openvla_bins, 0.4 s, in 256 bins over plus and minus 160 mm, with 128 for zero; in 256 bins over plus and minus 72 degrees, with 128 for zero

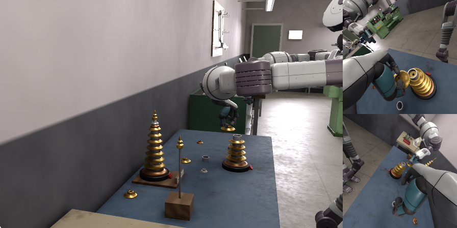R 460 -57 1874, -3 98 18, -38 16 -91, 29, tips 24 24 133, 25 93 135, 9 54 92. L 287 63 1598, 2 97 23, -72 17 -67, 11, tips 24 -35 134, 26 -78 136, 9 -55 79. Base. Camera 603, 1 -98 -21

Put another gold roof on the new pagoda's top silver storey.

128 128 128 128 128 128 61 128 128 128 128 128 128 128 128 128 138 132 124 128 128 128 0 128 128 128 128 128 128 128 128 128 128 128 128
